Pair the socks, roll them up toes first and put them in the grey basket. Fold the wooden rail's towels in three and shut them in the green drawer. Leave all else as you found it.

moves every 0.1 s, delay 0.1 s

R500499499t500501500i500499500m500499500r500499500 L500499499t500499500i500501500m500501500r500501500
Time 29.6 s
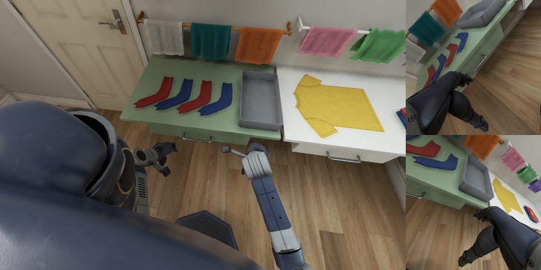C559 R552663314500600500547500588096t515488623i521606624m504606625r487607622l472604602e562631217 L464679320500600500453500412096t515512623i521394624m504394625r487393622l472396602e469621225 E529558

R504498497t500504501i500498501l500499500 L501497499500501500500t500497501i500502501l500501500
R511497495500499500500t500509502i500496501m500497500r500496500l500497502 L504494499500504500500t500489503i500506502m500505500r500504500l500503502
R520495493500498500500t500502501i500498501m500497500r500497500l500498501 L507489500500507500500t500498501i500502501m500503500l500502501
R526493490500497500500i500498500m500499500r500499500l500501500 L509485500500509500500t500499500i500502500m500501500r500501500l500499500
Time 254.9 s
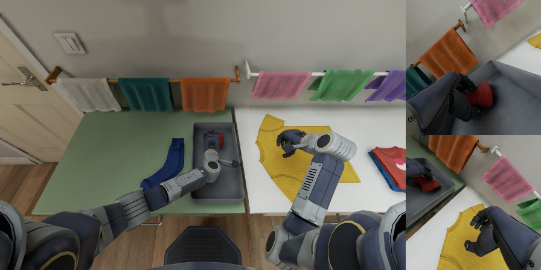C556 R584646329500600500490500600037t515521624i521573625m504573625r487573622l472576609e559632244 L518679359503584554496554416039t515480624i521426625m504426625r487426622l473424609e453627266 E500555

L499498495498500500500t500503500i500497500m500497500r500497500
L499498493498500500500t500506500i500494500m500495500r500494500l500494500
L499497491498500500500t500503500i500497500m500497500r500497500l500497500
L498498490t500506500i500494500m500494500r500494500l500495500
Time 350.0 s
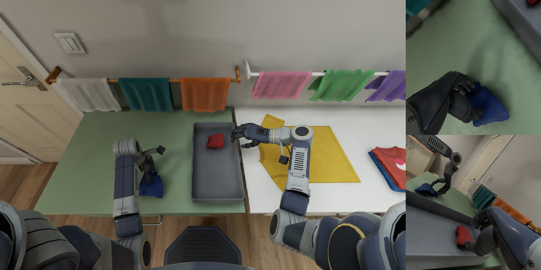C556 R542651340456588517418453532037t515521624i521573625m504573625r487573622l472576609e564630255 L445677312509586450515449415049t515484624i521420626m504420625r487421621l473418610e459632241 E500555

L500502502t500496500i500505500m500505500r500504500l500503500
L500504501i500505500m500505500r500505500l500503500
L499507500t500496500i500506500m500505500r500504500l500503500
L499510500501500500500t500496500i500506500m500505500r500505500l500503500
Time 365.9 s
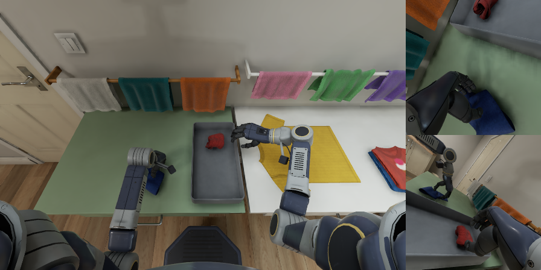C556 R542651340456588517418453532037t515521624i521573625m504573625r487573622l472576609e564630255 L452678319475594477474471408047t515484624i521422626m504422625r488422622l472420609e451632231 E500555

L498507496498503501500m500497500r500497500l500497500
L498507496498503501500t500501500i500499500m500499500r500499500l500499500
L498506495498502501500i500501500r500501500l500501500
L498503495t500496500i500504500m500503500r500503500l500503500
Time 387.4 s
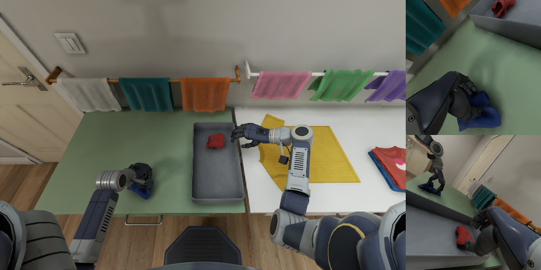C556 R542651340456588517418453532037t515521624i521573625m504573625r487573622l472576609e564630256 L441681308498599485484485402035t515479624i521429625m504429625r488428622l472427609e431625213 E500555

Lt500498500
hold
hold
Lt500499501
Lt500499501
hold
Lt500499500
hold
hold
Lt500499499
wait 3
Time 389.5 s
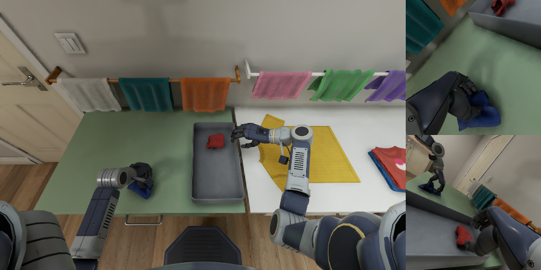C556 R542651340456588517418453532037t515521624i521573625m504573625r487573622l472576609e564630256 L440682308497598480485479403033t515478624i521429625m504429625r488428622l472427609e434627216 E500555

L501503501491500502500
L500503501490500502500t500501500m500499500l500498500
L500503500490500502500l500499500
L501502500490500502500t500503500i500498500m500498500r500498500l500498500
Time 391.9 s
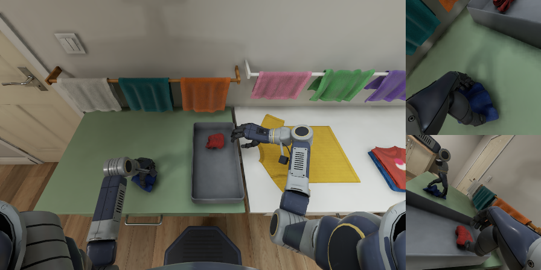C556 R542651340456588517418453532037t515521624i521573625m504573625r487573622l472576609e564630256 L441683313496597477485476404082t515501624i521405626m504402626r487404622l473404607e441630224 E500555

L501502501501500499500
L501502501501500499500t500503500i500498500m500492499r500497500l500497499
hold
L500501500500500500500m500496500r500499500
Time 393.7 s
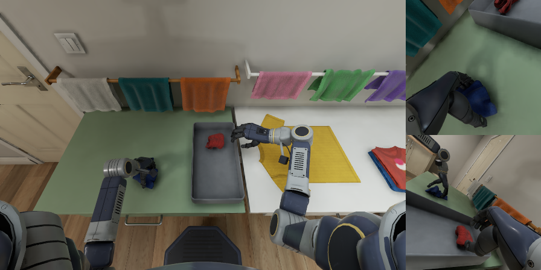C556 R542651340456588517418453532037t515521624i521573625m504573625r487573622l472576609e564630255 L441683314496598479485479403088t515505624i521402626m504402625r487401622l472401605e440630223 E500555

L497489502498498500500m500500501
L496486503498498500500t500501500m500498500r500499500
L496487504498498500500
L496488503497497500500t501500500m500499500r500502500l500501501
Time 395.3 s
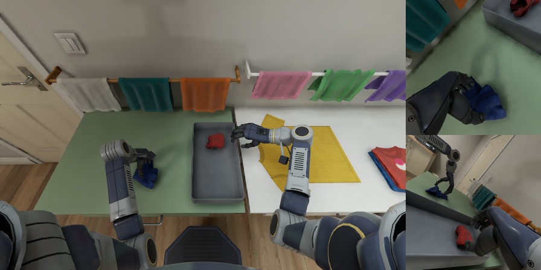C556 R542651340456588517418453532037t515521624i521573625m504573625r487573622l472576609e564630255 L439674320499595469494469405066t515495625i521412626m504414625r488414622l473413609e462632241 E500555

L500499502499499500500t500497500i500505500m500504500r500504500
L500499503499499501500t500497500i500505500m500505500r500505500l500505500
L500499503499499501500t500497500i500505500m500504500r500504500l500503500
L500499502499499500500t500492500i500505500m500505500r500505500l500505500
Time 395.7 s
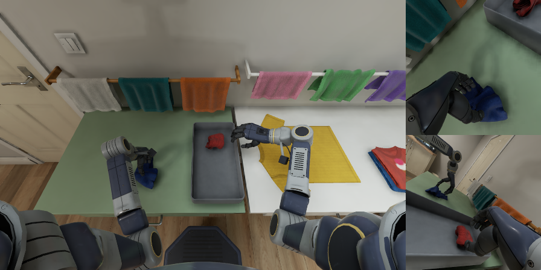C556 R542651340456588517418453532037t515521624i521573625m504573625r487573622l472576609e564630255 L439674322499595468496468405056t515490625i521418625m504420625r488420622l473419609e465631244 E500555

L501500502499499500500t500496500i500505500m500504500r500504500
L500500502499499500500t500496500i500505500m500505500r500505500l500505500
L500499502499499500500t500496500i500505500m500504500r500504500
L500500502498499500500t500496500i500505500m500505500r500505500l500505500
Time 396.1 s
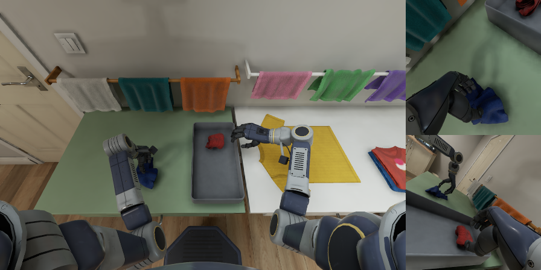C556 R542651340456588517418453532037t515521624i521573625m504573625r487573622l472576609e564630255 L439674323499594466497466406045t515485625i521423625m504425625r488425622l473423609e467630247 E500555

L500501502498499500500t500495500i500505500m500504500r500504500
L500503503498500500500t500495500i500505500m500505500r500505500l500505500
L500505503497500500500t500495500i500505500m499504500r500504500
L500506503497500500500t500494500i500505500m499505500r500505500l500505500
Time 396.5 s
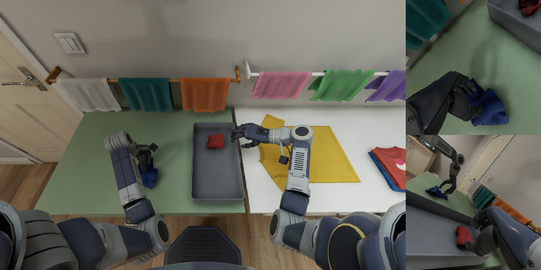C556 R542651340456588517418453532037t515521624i521573625m504573625r487573622l472576609e564630255 L439674324500593463498463407034t515479625i521430625m505431625r488430622l473428609e469629250 E500555

L500507502497500500500t500494500i500505500m500504500r500504500l500504500e506496510
L500507502498500500500t500494500e506497509
Lt500493498i500504499m500502499
L500501499t501488497i500507499m500504499
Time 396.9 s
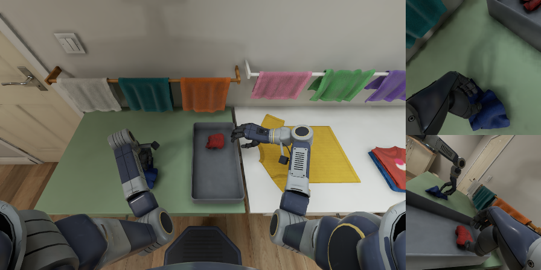C556 R542651340456588517418453532037t515521624i521573625m504573625r487573622l472576609e564630255 L439678325500591459498459409020t515471625i521436625m504436625r488436622l472434609e471628255 E500555

Lt499500500i501500500m500501500
Lt499503501
Li500496501m500498501
Lm500499500
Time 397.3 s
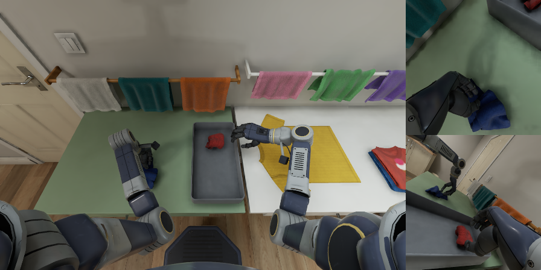C556 R542651340456588517418453532037t515521624i521573625m504573625r487573622l472576609e564630255 L439678325500591459498459409016t515468624i522437625m504437625r488436622l472434609e471628255 E500555

L500502499t500498500i499502500m500501500r500502500l500502500
L500507499502500500500t501493498i500505498m500503499
L500512498505500500500t500498500i500502500m500501500r500502500l500502500
L500515497508500500500t501494498i500504499m500501499r500506500l500506500
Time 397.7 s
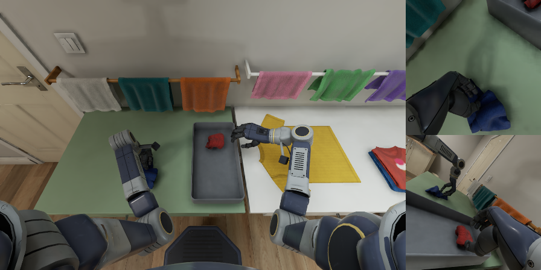C556 R542651340456588517418453532037t515521624i521573625m504573625r487573622l472576609e564630255 L439680325500592461498461408011t515465623i521440625m504439625r488437622l472436609e469629252 E500555

L499513496508500500500t500497500i500502500m500501500r500505500l500505500
L499508496507500500500t500499500i500501500m500501500r500502500l500501500
L500503497506500500500t499507502i500495501m500497501r500494500l500494500
L500502496505500499500t499508501i500494501m500495501r500493500l500493500
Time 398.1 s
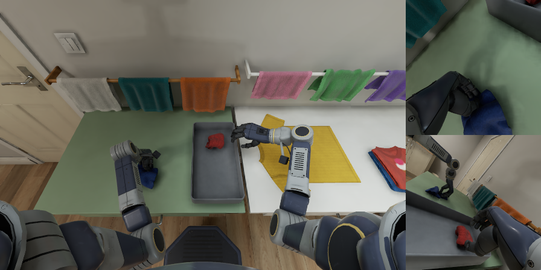C556 R542651340456588517418453532037t515521624i521573625m504573625r487573622l472576609e564630255 L439685325499596471498471404007t516463623i521441625m504441624r488442622l472439609e464631242 E500555

L499502495504500499500t499511501i500490500m500491501r500491500l500492500
L499502494504500500500t500510500i500490500m500490501
L499502494504500500500t500511500i500488500m500488501r500493500l500494500
L500502494504500499500t500509500i500489501m500489502r500494500
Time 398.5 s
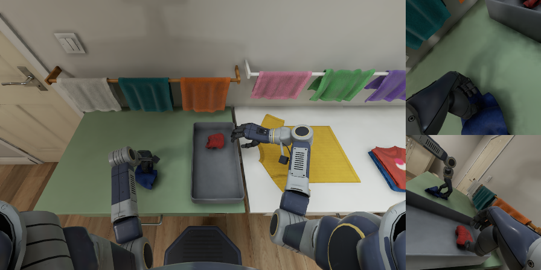C556 R542651340456588517418453532037t515521624i521573625m504573625r487573622l472576609e564630256 L439685324499598478498478402025t515475624i521434624m504434624r488432621l472430609e455632234 E500555

L500502495503499499500t500509500i500488501m500487502r500492500l500494500
L499502494503500500500t500505500i501490501m500488502r500496500
L500503494504500500500t500504500i501488501m500487502r500496500l500495500e472495484
L500503494504500500500t501500500m499489501e473494486
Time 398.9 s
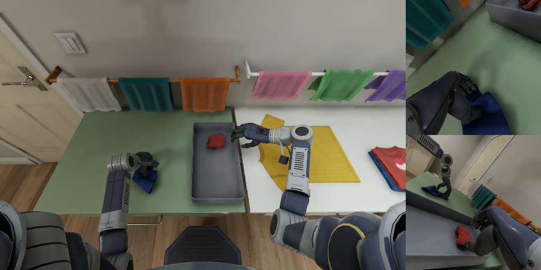C556 R542651340456588517418453532037t515521624i521573625m504573625r487573622l472576609e564630256 L439684323500599483498483401043t515483624i521425625m504426624r488425621l472425609e447632229 E500555

L500503494502500499500t500502500i500490500m499488501r500496500l500495500e481495489
L500503494501500499500m499490501e488497492
L500503495501500500500t500505500i500492499m500489501r500495500l501495500
L500503495r500496500
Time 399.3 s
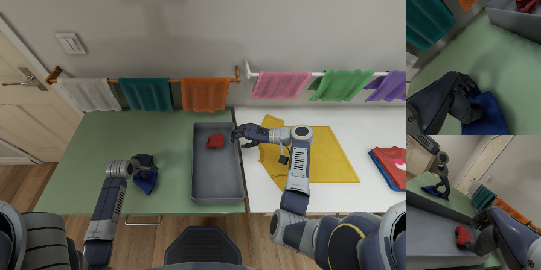C556 R542651340456588517418453532037t515521624i521573625m504573625r487573622l472576609e564630256 L439684321500599489498489401054t515485624i521415625m504417624r488421621l472419609e437630223 E500555

L500503494t500507500i500494499m500489501r500494500l500495500
L500503494500500499500t500506500i500502500r500496500l500497500
L500503495t500507500i500502501m500489501r500495500l500497500
L500503495t500504500i500503501m500491501l501499500
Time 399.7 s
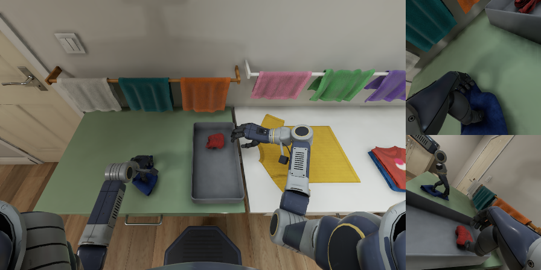C556 R542651340456588517418453532037t515521624i521573625m504573625r487573622l472576609e564630256 L439684319500600491498491400066t515491624i521409624m504411624r488415622l472413609e434628220 E500555

L500503495499500500500t500504500i500498501m500490501r500495500l501497499
L499503495500500500500i500498500l500497499
L499504495t500505500i500496500m501491501r500494500l500495499
L500504495499500500500t500505500r500496500
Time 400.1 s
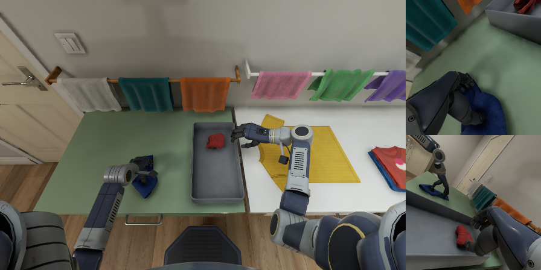C556 R542651340456588517418453532037t515521624i521573625m504573625r487573622l472576609e564630256 L439684318500600493498493400074t515496624i521410625m504404625r487410622l473410608e432627218 E500555

L500503494499500500500t500508500i500495500m500492500r500495500l500495498
L500503495499500500500t500507500l499496498
L500503496t500507500i500497500m500494500r500497500l499496498
L500503496i500498500m500496501l500498499
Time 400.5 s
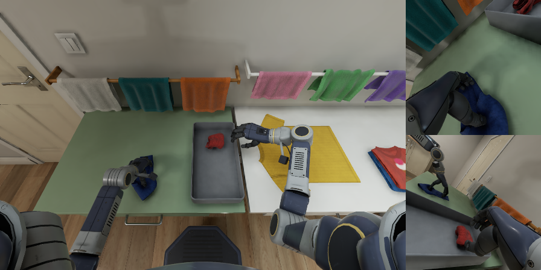C556 R542651340456588517418453532037t515521624i521573625m504573625r487573622l472576609e564630256 L439684317500600494499494400086t515503624i521405625m504399625r487404622l473405607e430626217 E500555

L499503497499500500500m500498501l500498500
Lt500496501i500503501m500501501r500504500l500503502
Lt500486502i499507501m500504500
Lt501477502i499512501m500507500
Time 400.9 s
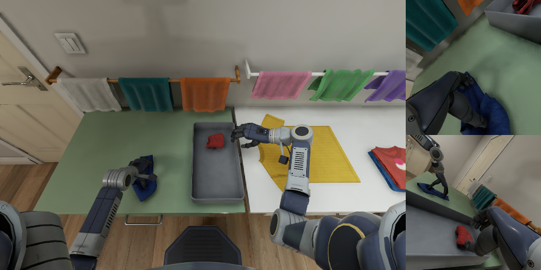C556 R542651340456588517418453532037t515521624i521573625m504573625r487573622l472576609e564630256 L439684316500600494499494400090t515506625i521404626m504398625r487404622l472403606e430626216 E500555

Lt501474500i499512500m500509500
L500503497t501484499i500508500
Lt500493498i500505499m500507500r500504500l500503501
Lt500492497i500513498m500517500r500511500l501510502
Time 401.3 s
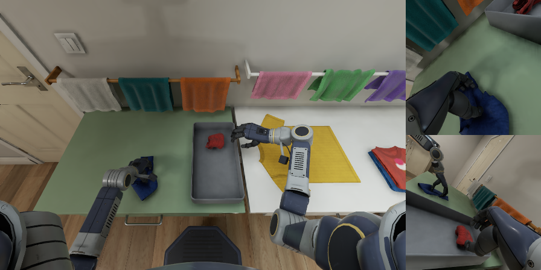C556 R542651340456588517418453532037t515521624i521573625m504573625r487573622l472576609e564630256 L439685316500600494499494400052t516479626i520418626m504404625r487407622l472406608e430626216 E500555

Lt500497498i500509498m500515500r500517500l500516501
Lt500500499r500515500l500514500
Lt499503500i501502500m500506500r500511500l500510500
Lt499503501m500503501
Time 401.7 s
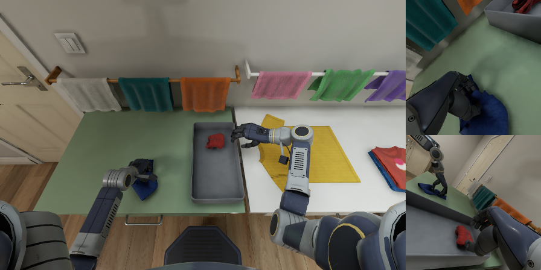C556 R542651340456588517418453532037t515521624i521573625m504573625r487573622l472576609e564630256 L439685316500600494499494400037t516475623i520427624m504420624r487425622l472423609e430626216 E500555

Lt499503501i500501501r500503500l500503500
Lm500501501r500502500l500502500
Lt500501500m500502501r500503500l500503500
Li500501500
Lr500502500
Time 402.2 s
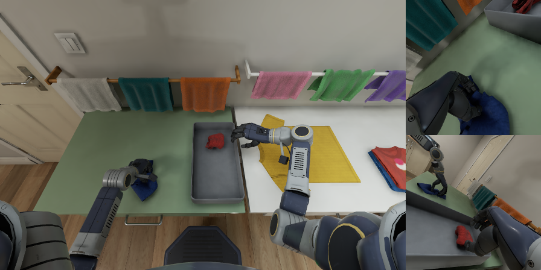C556 R542651340456588517418453532037t515521624i521573625m504573625r487573622l472576609e564630256 L439685316500600494499494400038t515479624i521429625m504423625r487430622l472429609e430626216 E500555

Lm500501500l500501500
Lr500501500
Lt500498500i500502500m500501500
L499501499497500500500t500494499i500504499m500502500
L499500500494500500500t501489498i500506499m500503500l500501500
L499499500491500501500t501490498i500505499m500503500r500501500
